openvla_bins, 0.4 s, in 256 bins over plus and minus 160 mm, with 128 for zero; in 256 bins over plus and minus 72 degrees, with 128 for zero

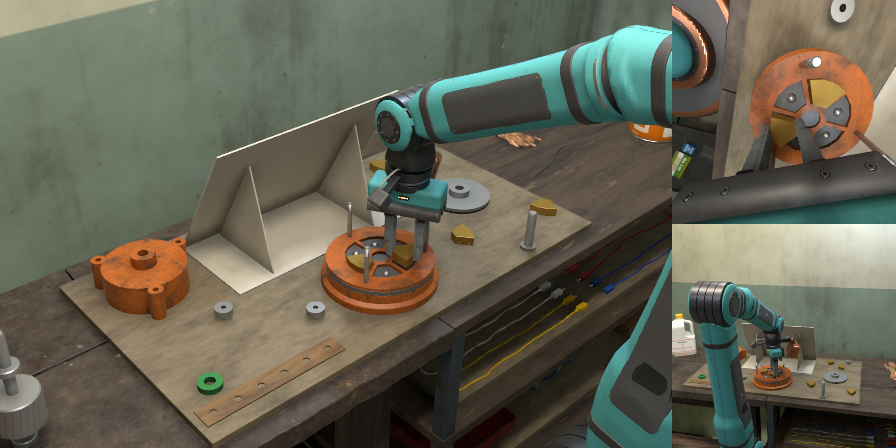R 106 39 1350, 0 84 55, -94 -18 28, 32. Camera 841, 0 -84 -54

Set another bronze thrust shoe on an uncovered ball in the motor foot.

128 132 131 128 128 128 51
